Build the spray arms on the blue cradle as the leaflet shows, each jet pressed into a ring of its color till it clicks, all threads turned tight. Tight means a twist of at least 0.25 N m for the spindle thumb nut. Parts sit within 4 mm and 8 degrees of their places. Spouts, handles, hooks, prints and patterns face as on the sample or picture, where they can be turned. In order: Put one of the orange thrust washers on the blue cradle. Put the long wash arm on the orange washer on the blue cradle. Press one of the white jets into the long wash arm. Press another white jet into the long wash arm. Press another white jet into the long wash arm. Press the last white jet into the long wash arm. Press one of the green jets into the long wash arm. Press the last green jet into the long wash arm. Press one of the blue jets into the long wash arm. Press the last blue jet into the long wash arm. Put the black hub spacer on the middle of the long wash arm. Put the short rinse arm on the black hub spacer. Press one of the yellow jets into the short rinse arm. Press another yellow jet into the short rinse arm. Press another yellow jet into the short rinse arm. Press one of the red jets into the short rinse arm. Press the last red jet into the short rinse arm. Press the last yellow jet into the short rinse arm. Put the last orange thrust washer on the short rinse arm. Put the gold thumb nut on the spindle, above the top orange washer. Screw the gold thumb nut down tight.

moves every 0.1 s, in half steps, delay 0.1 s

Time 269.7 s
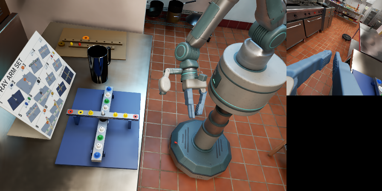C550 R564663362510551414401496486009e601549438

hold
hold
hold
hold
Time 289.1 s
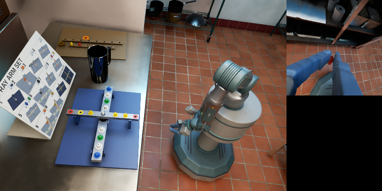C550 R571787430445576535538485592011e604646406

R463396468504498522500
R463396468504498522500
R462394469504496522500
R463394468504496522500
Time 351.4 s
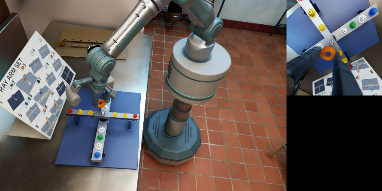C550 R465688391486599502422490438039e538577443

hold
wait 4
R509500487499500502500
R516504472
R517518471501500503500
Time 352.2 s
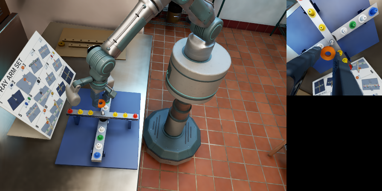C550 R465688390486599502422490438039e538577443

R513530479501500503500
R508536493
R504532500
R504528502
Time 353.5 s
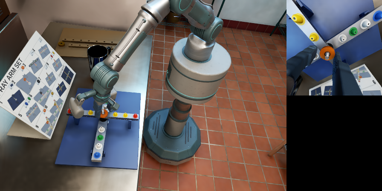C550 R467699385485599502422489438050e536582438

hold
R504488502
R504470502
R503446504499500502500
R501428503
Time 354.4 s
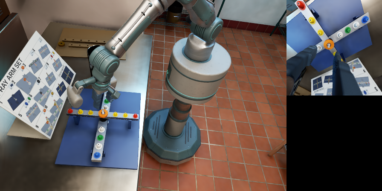C550 R467679386484599502425489434050e541574443

R486398538504476500500
R477408554504474500500
R468430569505474503500
R461454586504474504500
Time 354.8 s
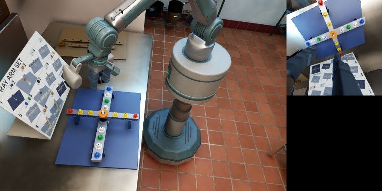C550 R464658393482598502438490422050e545566451

R457484595505476503500
R455506598504480502500
R454520596504482502500
R455524594503482504500
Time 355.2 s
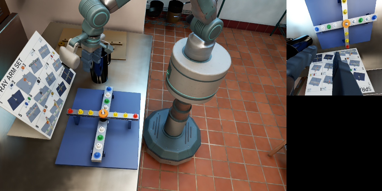C550 R456653410480598501452491413050e544562460

R453524593503484504500
R452522595504486502500
R449522593504486502500
R443522590503480504500
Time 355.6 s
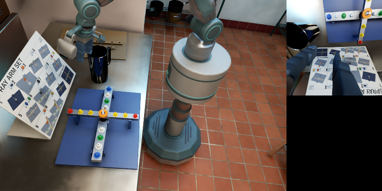C550 R445659429479598500463492407050e539563468

R442522589503474504500
R441522587503470504500
R439520586504468504500
R437520585504468506500
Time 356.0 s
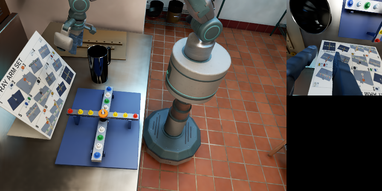C550 R431665450477597498482494402050e531567475

R441520587502470505500
R443518590502472505500
R447518592503474504497
R451518594503478504500
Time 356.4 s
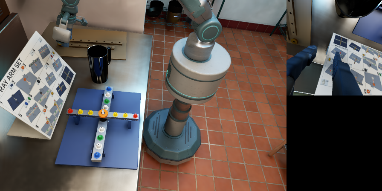C550 R419669466475597495502495400050e523573484

R454518596501480503500
R458516597501478503500
R459518598501474503500
R461518599502474505500
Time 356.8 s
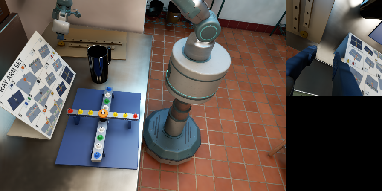C550 R408673486475596491519496402050e514582493

R462524597502474505500
R466532595502472505500
R469548588501470503500
R472562578501470503500
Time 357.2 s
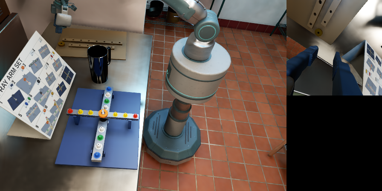C550 R399678506475596487538498407047e507595505

R478576561500470504500
R485584544502470505500
R494580526502476505500
R499570511501486503500
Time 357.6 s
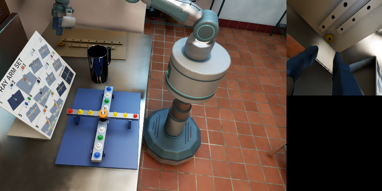C550 R393695522476595481560499420047e500616514

R501552503499494502500
R503536499
R503520499502500501500
hold
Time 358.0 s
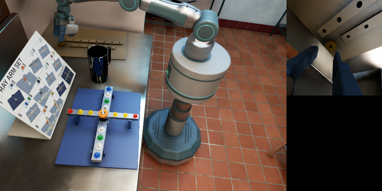C550 R392707524477595479566499425047e498626516

R506500496
hold
hold
hold
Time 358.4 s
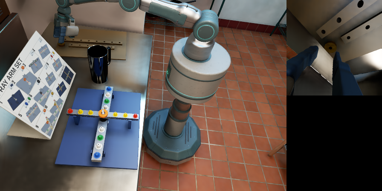C550 R392709524477595480566500425047e498626516

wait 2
R506496496
hold
R506496496
hold
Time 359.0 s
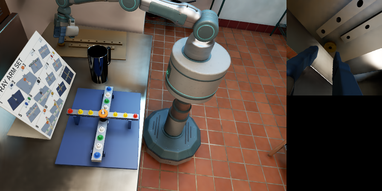C550 R392709524477595480566500424047e498626516

hold
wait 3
R504500497500504500500
R502504496499510502500
R503506495499516502500
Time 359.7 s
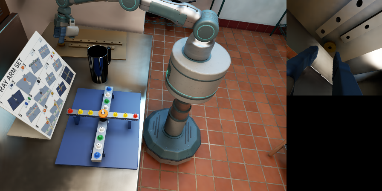C550 R392709524477595480565500424047e498625515

R502504496500518500500
R502504496500518500500
R502508496500516500500
R501514498500510500500
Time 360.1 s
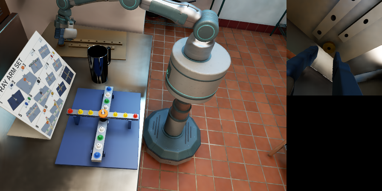C550 R392711523474595482556500417047e498623514

R503522499500504500500
R502524501
R501516503
R503506504
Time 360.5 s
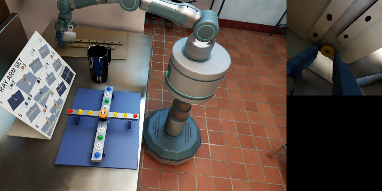C550 R391715523474595484551499414047e498625514

R504500500
hold
R504498497500500500477
hold
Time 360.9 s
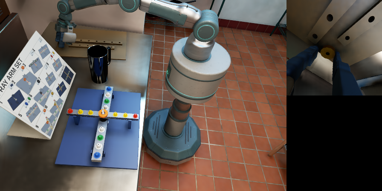C550 R391717523473595484551500414047e497626514

hold
R504496500
hold
hold
hold
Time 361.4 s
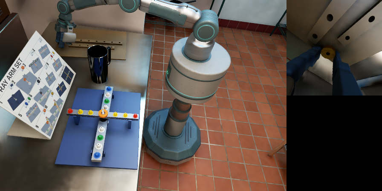C550 R391717523474595484551499414039e497627514

R504478500
R505456498
R510428489
R516412477
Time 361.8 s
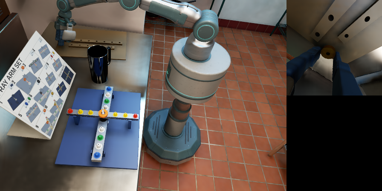C550 R391711523473595484551499414039e498624514

R526410457
R536422437500502500500
R544440421
R549454415
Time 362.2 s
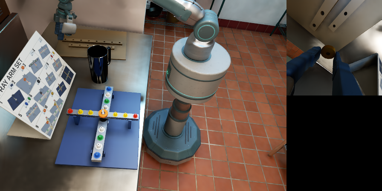C550 R397695513472595484550500413039e503605509

R552468410
R553474408
R554480406
R554480406
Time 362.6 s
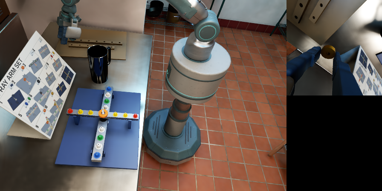C550 R407689494472595484550500413039e511588500

R552482405
R551482407
R551484407498502499500
R553486408
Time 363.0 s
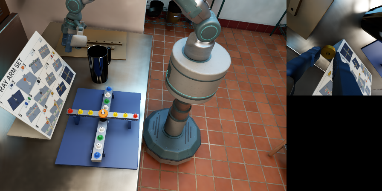C550 R418686474473595484550500413039e518578490

R553486408500502500500
R551488407501502498500
R551488407
R551488407498502499500
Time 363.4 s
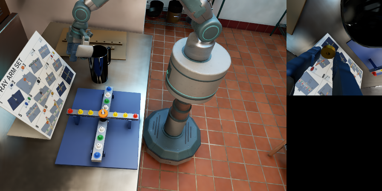C550 R429684454473595485548500412039e525572480

R551486407
R553488408498502499500
R553488408
R553486408
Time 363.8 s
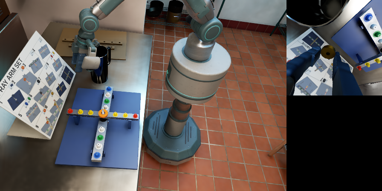C550 R439682434473595485546499411039e531568471

R553484408
R555484409
R555486409
R554486411
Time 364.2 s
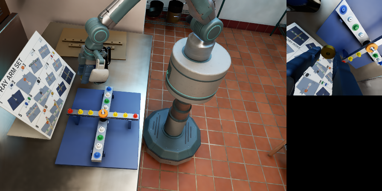C550 R449680417473595485546499411039e537566463

R552488410
R554490411
R553498412
R549508421
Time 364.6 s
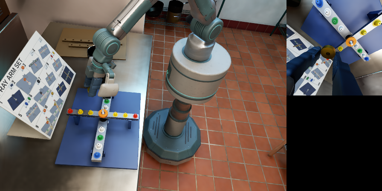C550 R461678395473595485546499411039e543566454

R536522442
R525532463
R513532484
R505524498499498502500
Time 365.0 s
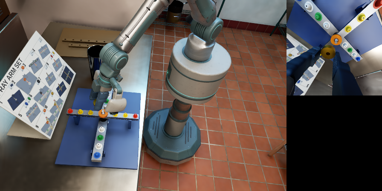C550 R468684383473595485546499411039e544569447

R504510502
hold
R502496501
hold
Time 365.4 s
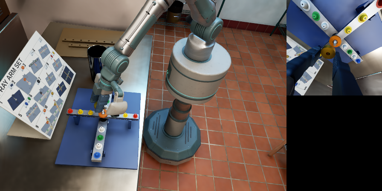C550 R468686383473595484547499412039e544570446

hold
hold
R503496504
R500496504
R500494504
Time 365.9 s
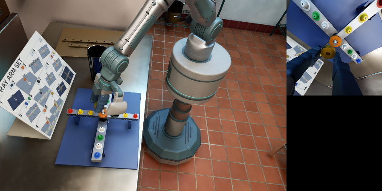C550 R468687383473595484547499412039e544570446

hold
hold
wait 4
R514502498
R528508494
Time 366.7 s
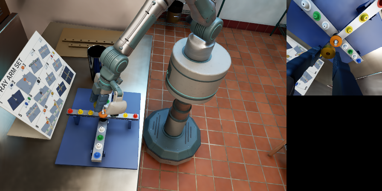C550 R467686383473595484547499412039e543570446

R528512494500500500500
R521514497
R512514499499500497500
R504512500
